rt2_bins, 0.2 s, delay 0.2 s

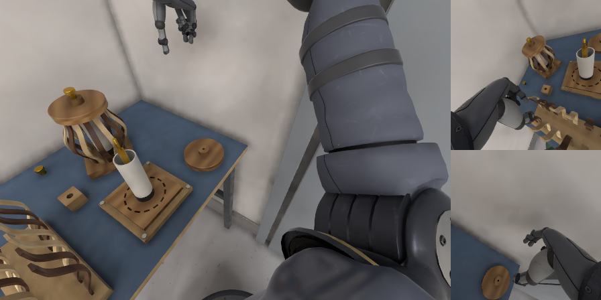R 626 -291 383, 0 0 -100, 34 -94 0, 72, tips 15 3 125, 24 90 126, 7 90 125, -10 40 66, -21 39 59. L 490 212 310, 0 0 -100, -95 32 0, 11, tips 15 -29 124, 15 -65 125, 6 -44 74, -10 -40 66, -22 -39 60. Base. Camera 114 -48 569, 53 -42 -73, -62 -79 0

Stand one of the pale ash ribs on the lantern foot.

0 128 128 128 128 128 128 65 128 128 128 128 128 128 128 128 128 128 128 128 128 128 128 126 125 126 127 126 105 226 128 128 128 128 128 128 128 128 128 128 128 128 128 128 128 128 128 128
